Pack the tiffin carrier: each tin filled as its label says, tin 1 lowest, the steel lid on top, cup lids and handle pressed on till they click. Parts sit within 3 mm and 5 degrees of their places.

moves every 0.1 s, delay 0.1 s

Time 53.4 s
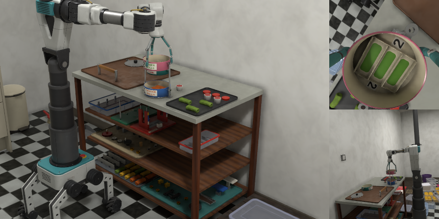C523 R488700899500600500564500577150t500418701i570541701m430541701e474621808

hold
hold
hold
R499506500
R499516500
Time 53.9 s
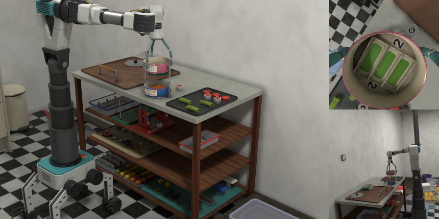C523 R488701899500600501564500577150t500418701i570541701m430541701e474621808

R499532500
R499543500i480490503m519490503e502506504
R498546500e502506504
R498541500
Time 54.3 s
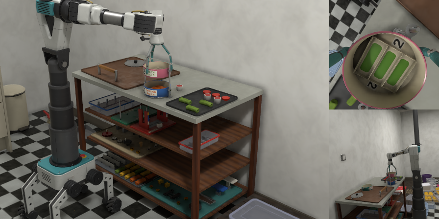C523 R488713899500600500564500577150t500418701i570541701m430542701e475624810

R498531500
R498522500t500509501i485492502m515493502
R498512500t500503501i495497501m505498501
Rt500499500i501500500m499500500
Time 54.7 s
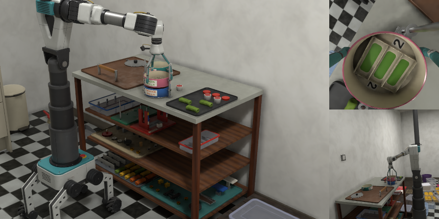C523 R488724899500600500564500577151t500419701i570542701m430542701e476626812

R498500500t500498500i501500500m499500500
Rt500498500i501501500m498501500
Rt500498500i502501500m498501500
Rt500497500i502502500m498501500
Rt500497500i502501500m497501500
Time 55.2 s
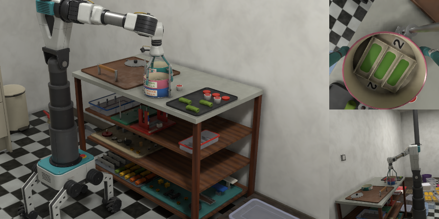C523 R488725899500600501564500577161t500413701i574544701m425544700e476626812

Rt500497500i503501500m497501500
Rt500497499i503501499
Ri503501499m498501499
Rt500498499
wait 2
R499487500
R499474499t500503500i499499500m503498500
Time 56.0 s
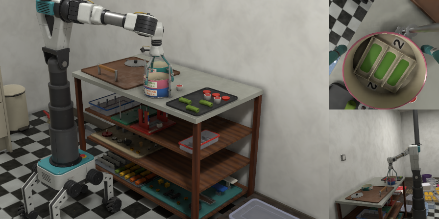C523 R488724899500600501564500577167t500410699i578545700m422545699e476626811

R502453497498500501500t500509500i494496499m508495500
R506438492496501503500t500512500i491494500m511493500
R515429484495502505500t500512500i490495500m510494500
R523429474494503506500t500512500i490494500m510494500
